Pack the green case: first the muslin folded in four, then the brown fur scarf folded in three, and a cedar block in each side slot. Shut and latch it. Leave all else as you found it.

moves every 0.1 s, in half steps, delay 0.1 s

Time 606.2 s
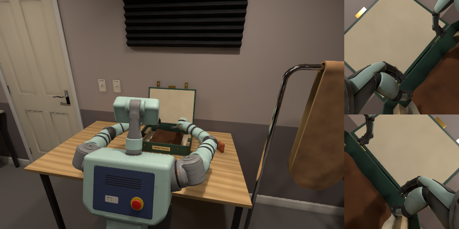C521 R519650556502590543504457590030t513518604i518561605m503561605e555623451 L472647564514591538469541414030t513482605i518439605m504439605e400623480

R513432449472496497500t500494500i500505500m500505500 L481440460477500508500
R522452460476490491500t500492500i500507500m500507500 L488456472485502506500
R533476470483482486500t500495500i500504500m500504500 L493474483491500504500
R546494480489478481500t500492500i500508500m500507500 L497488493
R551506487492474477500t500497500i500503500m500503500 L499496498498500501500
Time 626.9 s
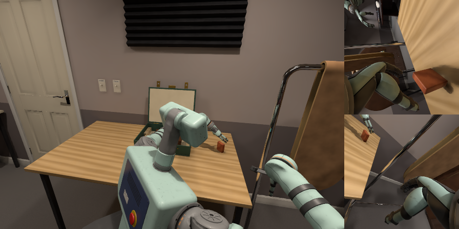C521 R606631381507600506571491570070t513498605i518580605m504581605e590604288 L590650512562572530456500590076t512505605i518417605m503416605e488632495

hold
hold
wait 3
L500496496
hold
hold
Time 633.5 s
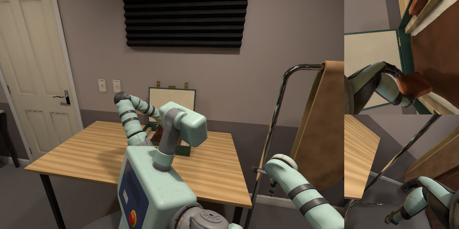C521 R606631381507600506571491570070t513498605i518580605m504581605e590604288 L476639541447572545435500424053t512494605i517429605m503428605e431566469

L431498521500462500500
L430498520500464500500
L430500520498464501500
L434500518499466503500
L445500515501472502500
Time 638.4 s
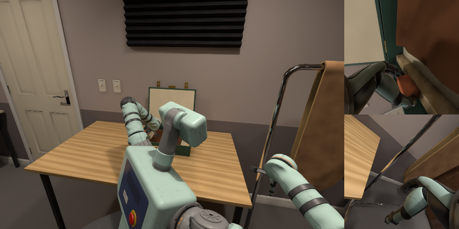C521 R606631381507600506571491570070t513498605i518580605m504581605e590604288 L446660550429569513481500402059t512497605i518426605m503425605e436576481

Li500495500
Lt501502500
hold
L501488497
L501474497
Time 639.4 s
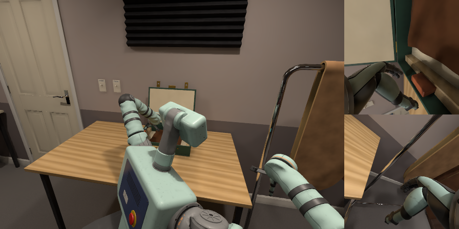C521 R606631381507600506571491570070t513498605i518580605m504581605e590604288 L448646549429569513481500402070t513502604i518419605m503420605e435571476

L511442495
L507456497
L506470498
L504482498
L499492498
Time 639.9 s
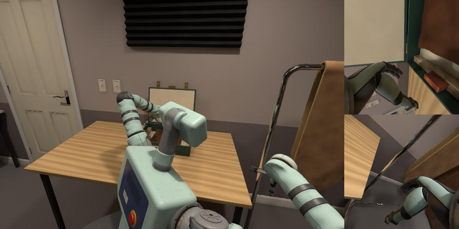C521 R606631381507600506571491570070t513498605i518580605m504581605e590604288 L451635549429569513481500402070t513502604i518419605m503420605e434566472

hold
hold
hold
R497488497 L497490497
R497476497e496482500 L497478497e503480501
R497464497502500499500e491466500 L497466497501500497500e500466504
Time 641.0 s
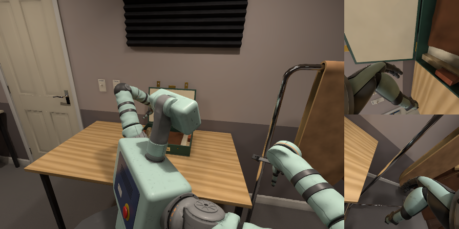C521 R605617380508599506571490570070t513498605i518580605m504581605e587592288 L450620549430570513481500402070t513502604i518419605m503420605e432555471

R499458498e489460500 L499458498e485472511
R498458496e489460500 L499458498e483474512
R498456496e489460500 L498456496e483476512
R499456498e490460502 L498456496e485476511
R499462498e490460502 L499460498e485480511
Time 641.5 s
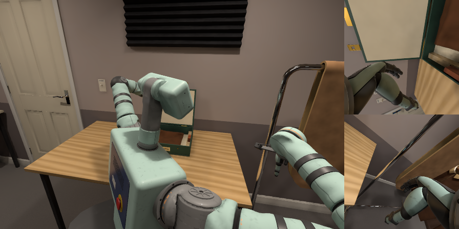C521 R605605380508599506571490570070t513498605i518580605m504581605e584579288 L450609549430570513481500402070t513502604i518419605m503420605e428546473

R499462498e492462501 L499458498e485482511
R501462497e492464501 L499460498e485482511
R501458497e492462501 L499458498e485482511
R499458498e493460503 L499458498e485484511
R499460498e493462503 L499458498e485486511
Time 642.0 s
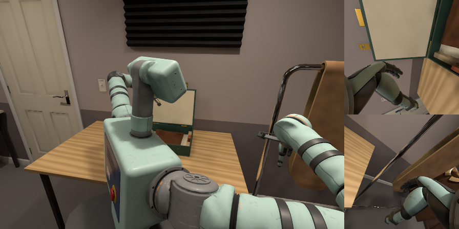C521 R605594380508600506571490570070t513498605i518580605m504581605e581568288 L450598549430570513481500402070t513502604i518419605m503420605e424540475

R499462498501500502500e493462503 L499460498e485488511
R499462498e493462503 L499460498e485490511
R499462498e494464502 L499460498e485492511
R499466498e494466502 L499464498501500502500e488496512
R501474497e494470502 L498472496e489500514
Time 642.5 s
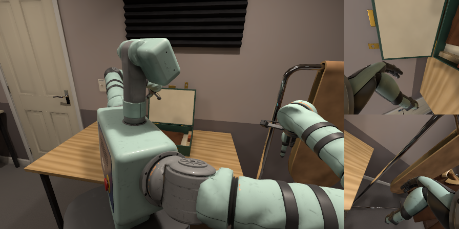C521 R605584381507600506571491570070t513498605i518580605m504581605e579557288 L451588549430570513481500402070t513502604i518419605m503420605e419535477

R501484497e496480502 L498482496e491502510
R499494498500500500500 L501492497
hold
R501496497
L498494496500500500500
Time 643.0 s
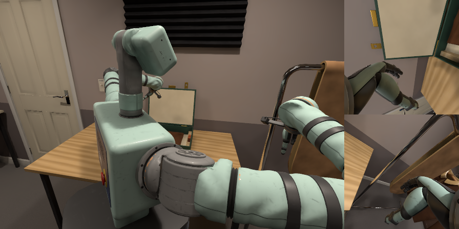C521 R605582381507600506571491570070t513498605i518580605m504581605e578553288 L451586549429569513481500402070t513502604i518419605m503420605e418536480

hold
L498492496t500499500i500501500
L507488501502502495500t500495501i500504501m500502500
L518484505506506489500t500497500i500504500m500503500
L528478510509510481500t500498500i500501500m500501500
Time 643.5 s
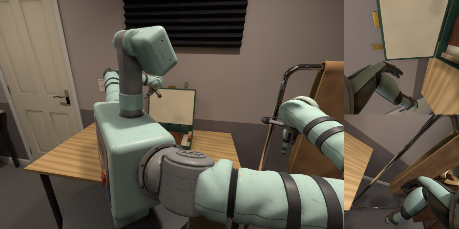C521 R605582381507600506571491570070t513498605i518580605m504581605e578553288 L452585550431571515480501402066t513500605i518422606m503421605e418535479

L539472514513512475500t500502500m500501500
L543468514514512472500t500497500i500503500m500504500
L544468516513514470500t500498500i500502500m500501500
L545468518515514469500t500501500i500499500m500501500
L545468518515514469500t500498500i500504500m500504500
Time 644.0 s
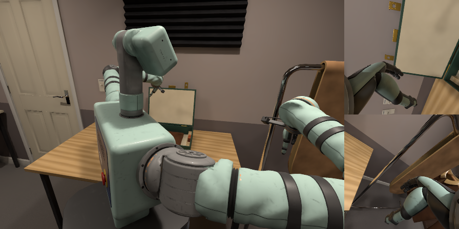C521 R606582381507600506571491570070t513498605i518580605m504581605e578553288 L465578555453582531472519406061t513498605i518424605m503424605e418532478

L545470518515514469500i500504500
L545470518517512469500
L545470518519508468500t500497500i500502500
L545472518520506470500t500497500
L545472518520506470500t499500500m500501500
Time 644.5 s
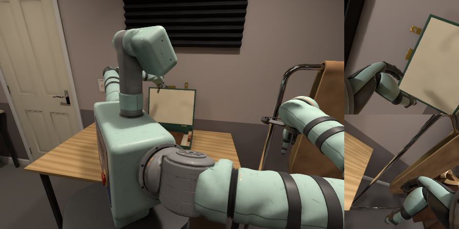C521 R606582381507600506571491570070t513498605i518580605m504581605e578553288 L478571562481586548472542414055t513495605i517428605m503428605e418533478

L545472518520506470500t500495500i500504500m500503500
L545472518520504470500t500499500i501500500m500501500
L544476520518504470500t500497500i500502500m500501500
L538482527516504476500t500501500i500498500m500499500
L530490533512504482500
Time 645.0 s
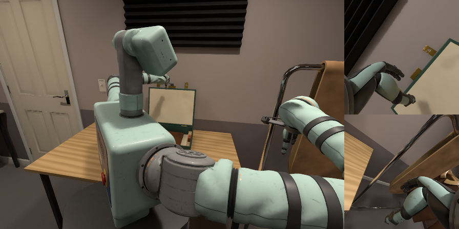C521 R606582381507600506571491570070t513498605i518580605m504581605e578553288 L492565569506578562482562423050t513492605i518430606m503429605e420545484

L523502542508502488500
L515510550
L511514550
L510512544
L506508530
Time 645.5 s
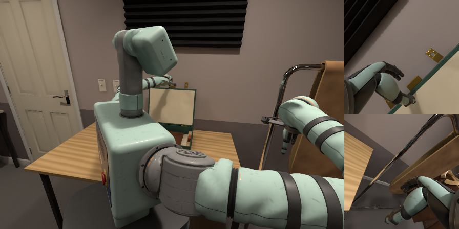C521 R606582381507600506571491570070t513498605i518580605m504581605e578553288 L497567582512575565486566426052t513493605i518429606m503429605e430559489

L502502514
L500498504
L497496499
hold
hold
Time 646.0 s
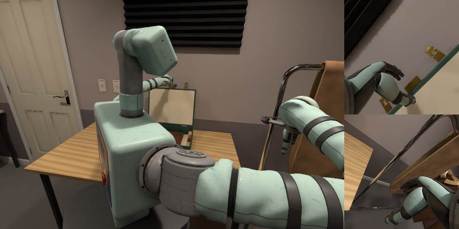C521 R606582381507600506571491570070t513498605i518580605m504581605e578553288 L498568586512575565486566427052t513493605i518429606m503429605e435562490

L501500506
L503504516
L506512528
L508516538
L506520534
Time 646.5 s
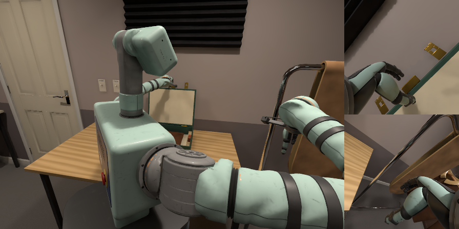C521 R606582381507600506571491570070t513498605i518580605m504581605e578553288 L499571591512575565486566426052t513493605i518429606m503429605e439564491

L505522526t500499500i500501500
L501526513t500498500i500502500m500501500
L497526497t500500499m500502500
L494518481498500501500t500499500i500501500m500501500
L492508466496500500500t500494500i500504500m500503500
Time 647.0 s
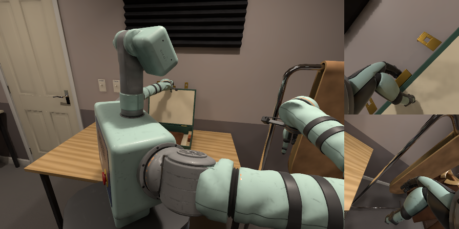C521 R606582381507600506571491570070t513498605i518580605m504581605e578552288 L500579596512575565486566426050t513492605i518430606m503430605e447567491

L489498450492500501500t500499500i500501500m500501500
L486492438488500503500t500496500i500506500m500502500
L484492428486500502500t500493499i500510500m500502499
L483494420486502502500e436460489
Re501500502 L481494412486502504500t500502500i500503500m501500500e436444484
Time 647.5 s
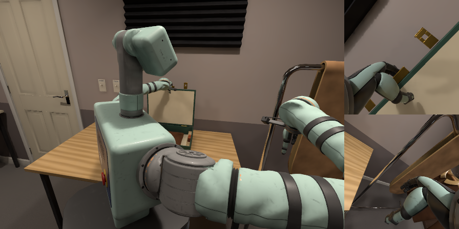C521 R606582381507600506571491570070t513498605i518580605m504581605e578553288 L497578580511580558485559421041t513485604i518432605m503433605e433565489

L481496406488500503500m500499501e443434479
L479504402492500501500i500498500e451420473
L479510402494500502500e468396466
L481520401e490386461
L480530404498500501500
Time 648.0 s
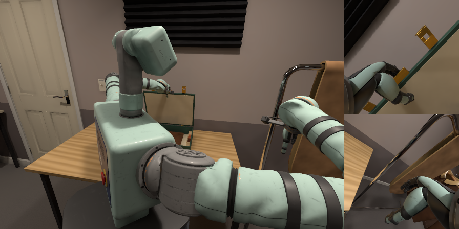C521 R605582381507600506571491570070t513498605i518580605m504581605e578552288 L492581555510584553484554418044t513489605i518432605m503432606e418543482

L480538408500500500500
L479544411502500499500
L480550415504500498500
L481554421506500499500
L481562427506498499500
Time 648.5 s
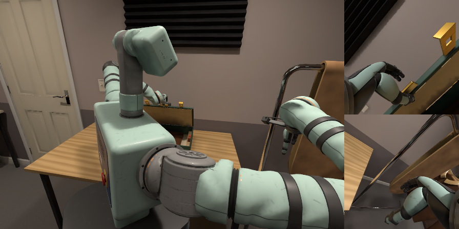C521 R606582380507600506571491570070t513498605i518580605m504581605e578552288 L488593531511582556484557420046t513490605i518432605m503432606e419527476

L483566431506498499500t500498500
L486570434508500499500
L486576438508500499500t500497500
L488582446507500497500
L491584454506500498500t499497500e471644493
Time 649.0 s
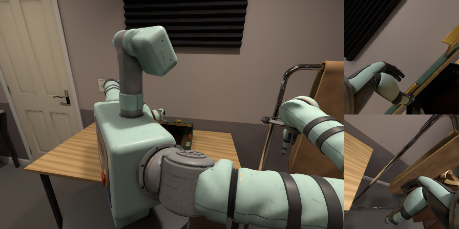C521 R606582381507600506571491570070t513498605i518580605m504581605e578552288 L484614514512578562485563424045t513490605i518432605m503432606e415551482

L493582464504500500500e467642475
L492576471504500498500e473622464
L494570476504500498500
L496564482
L496556486502502499500
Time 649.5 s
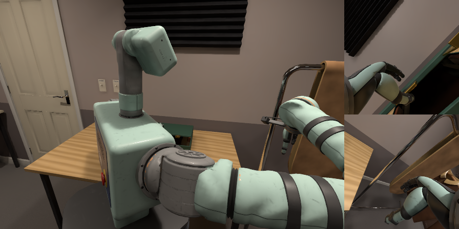C521 R605582381507600506571491570070t513498605i518580605m504581605e578552288 L483636505512575565486566426045t512489605i518432605m503432606e408585476

L497546488504502498500
L497536493
L498530494t501498499
L498524494500500500500
L498518496e498522486
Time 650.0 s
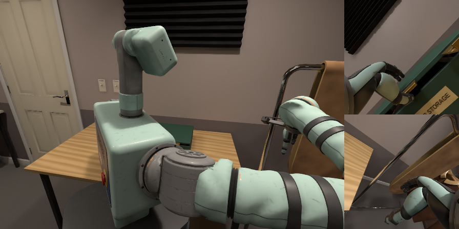C521 R606582381507600506571491570070t513498605i518580605m504581605e578552288 L482648504513573567486568428044t513489604i518432605m503432606e409595472

L498512496
L498506496t500498500
hold
hold
Lt500498501
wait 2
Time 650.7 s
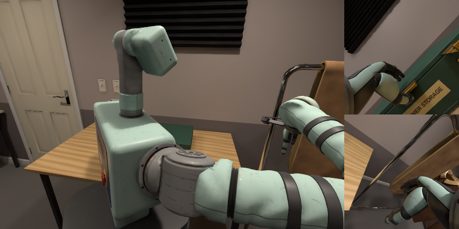C521 R606582381507600506571491570070t513498605i518580605m504581605e578552288 L482651503513573567486568428045t513489604i518432605m503432606e409599470

L497496493
L495494483
L494494470
L493494459498500501500
L501494452496500502500t500501500
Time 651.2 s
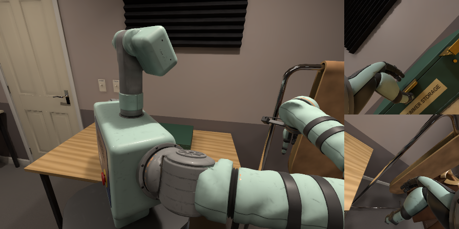C521 R606582381507600506571491570070t513498605i518580605m504581605e578552288 L481651499513574566486568428043t513487605i518432605m503432606e408600468

L515492445494500501500e508530483
L537492440494500501500e524544481
L555492441492500501500e542558475
L566494452492500501500e554560474
L572500464e563554479
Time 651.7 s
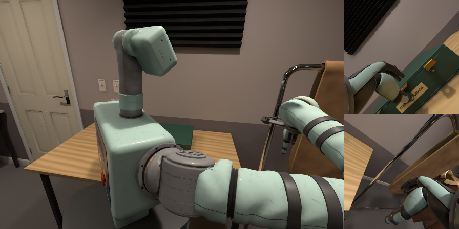C521 R606582381507600506571491570070t513498605i518580605m504581605e578552288 L491649484512578562485563423044t513488605i518432605m503432606e412610463

L572502480498500501500e566540486
L564504492e563528494
L545502498
L528500499
L513498499
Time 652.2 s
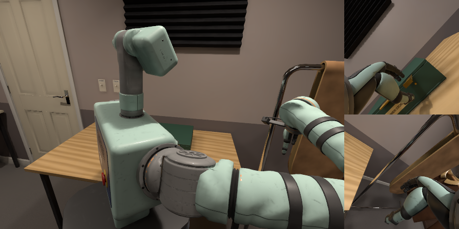C521 R606582380507600506571491570070t513498605i518580605m504581605e578552288 L508651480511579561485562423044t513488605i518432605m503432606e428621459

hold
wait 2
L497498499
hold
L496500502
hold
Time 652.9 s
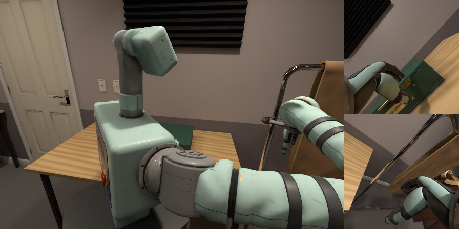C521 R606582380507600506571491570070t513498605i518580605m504581605e578552288 L509651480511579560485562423044t513488605i518432605m503432606e430622459

hold
hold
L497504499
L497512499
L497522499500502500500
L496532500
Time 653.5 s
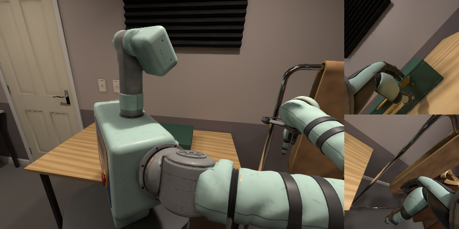C521 R606582380507600506571491570070t513498605i518580605m504581605e578552288 L509653480511579561485562423044t513488605i518432605m503432606e430622459

L498536505
L500536511m500501500
L501530517e511496510
L502526521e513492514
L502518521
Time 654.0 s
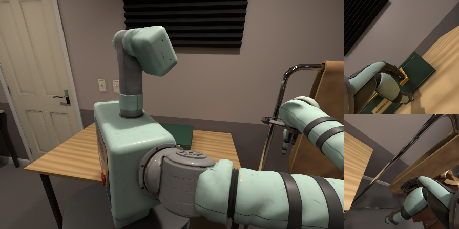C521 R606582380507600506571491570070t513498605i518580605m504581605e578552288 L509663483512579561485562423044t513488605i518432605m503432606e431622459

L502508519
L501504513
L501502508
hold
Lm500499500
